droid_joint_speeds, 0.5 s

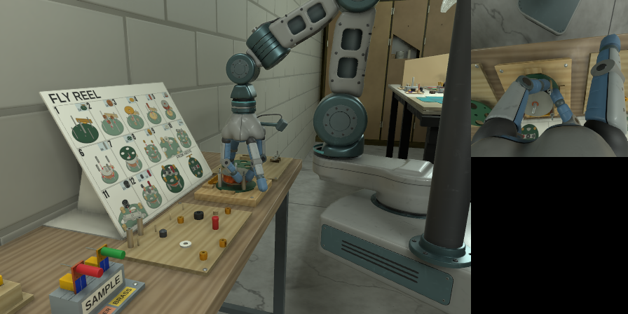R joints -12 -23 -12 142 0 50 -36, 405 162 53, 0 0 -100, 33 95 0, 6, tips 0 -12 157, 114 0 146, 0 13 157, -107 0 151. Torso joints 583. Base. Camera -233 713 317, 75 -62 -25, -64 -77 -1

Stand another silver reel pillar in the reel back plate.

[0.00, 0.00, 0.00, 0.00, 0.00, 0.00, 0.00, 0.91, 0.000, -0.017, 0.003, 0.000, 0.000, 0.000, 0.000, 0.019, 0.005, 0.000, 0.000, 0.000, 0.000, 0.000, 0.000, 0.000]
